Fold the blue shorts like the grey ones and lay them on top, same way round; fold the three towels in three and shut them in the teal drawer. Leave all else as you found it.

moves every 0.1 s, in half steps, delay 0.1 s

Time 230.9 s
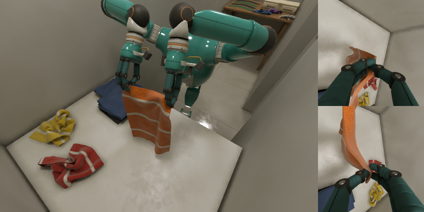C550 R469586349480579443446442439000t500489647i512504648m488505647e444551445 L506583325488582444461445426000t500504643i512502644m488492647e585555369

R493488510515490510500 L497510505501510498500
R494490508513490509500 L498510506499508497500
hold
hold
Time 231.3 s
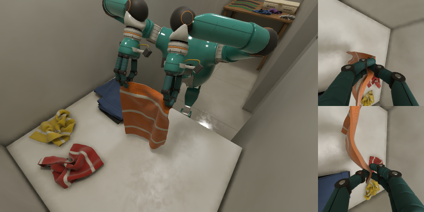C550 R467583351480583449455446429000t500489647i512504648m488505647e446551444 L506586326486582445455445429000t500504643i512502644m488492647e586555368

hold
R500500500
hold
hold
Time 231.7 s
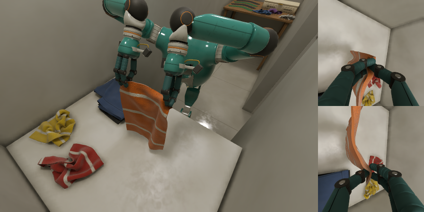C550 R467584351480583449455446429000t500489647i512504648m488505647e446551444 L506586326486583445455445429000t500504643i512502644m488492647e586555368

hold
hold
hold
hold
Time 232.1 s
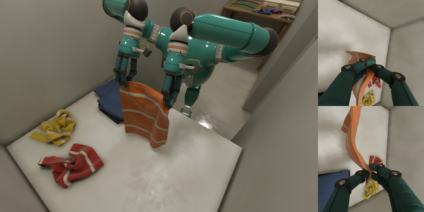C550 R467583351480583449455446429000t500489647i512504648m488505647e446551444 L506586326486583445455445429000t500504643i512502644m488492647e586555368

hold
hold
hold
hold
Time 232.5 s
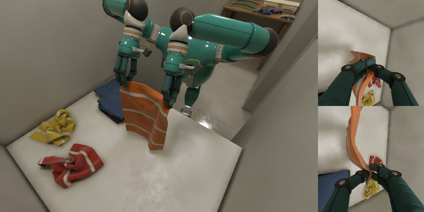C550 R467583351480583449455446429000t500489647i512504648m488505647e446551444 L506586326486583445455445429000t500504643i512502644m488492647e586555368

hold
hold
hold
hold
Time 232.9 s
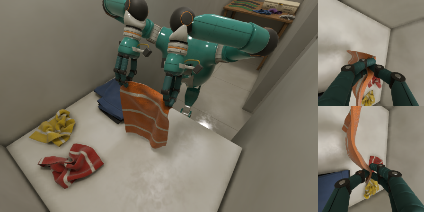C550 R467583351480583449455446429000t500489647i512504648m488505647e446551444 L506586326486583445455445429000t500504643i512502644m488492647e586555368

hold
hold
hold
hold
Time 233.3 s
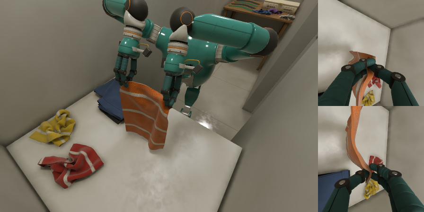C550 R467583351480583449455446429000t500489647i512504648m488505647e446551444 L506586326486583445455445429000t500504643i512502644m488492647e586555368

R505506513503498499500 L509508511
R511514527504498498500 L520514521503502499500
R511518527504500498500e479514505 L520518521504502498500
R506520519504500498500 L514520512504500498500
